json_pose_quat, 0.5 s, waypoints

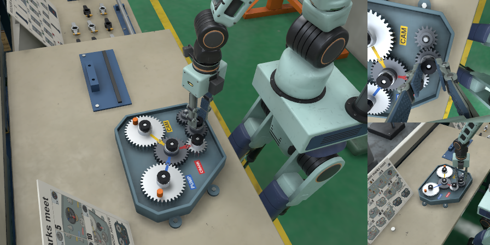R 299 -32 101, 0 0 -100, -91 -41 1, 31. Base. Camera 605 551 828, -27 -60 -75, -94 34 7
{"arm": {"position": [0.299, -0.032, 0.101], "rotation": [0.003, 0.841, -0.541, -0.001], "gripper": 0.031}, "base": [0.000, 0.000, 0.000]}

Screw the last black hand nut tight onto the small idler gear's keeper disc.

{"arm": {"rotation": [0.002, 0.841, -0.541, 0.000], "gripper": 0.046}}
